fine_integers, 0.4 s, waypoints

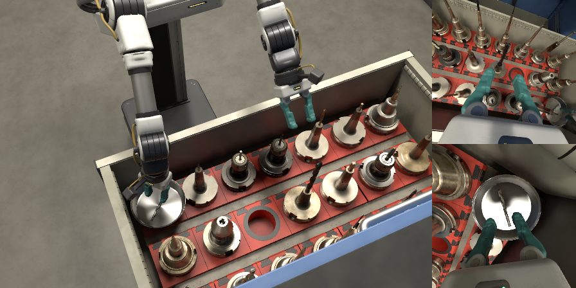R 620 -221 92, 13 -12 -98, -73 -68 -1, 28. L 671 142 298, 74 1 -67, 2 -100 0, 32. Camera 1108 -263 1117, -47 21 -86, 39 92 0
62015,-22069,9177,28139,-12194,2553,2800,67140,14223,29812,-28623,-274,-12747,3201

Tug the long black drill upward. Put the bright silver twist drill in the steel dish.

61418,-21498,19347,28119,-12198,2481,2800,67102,14274,29818,-28628,-278,-12743,3201
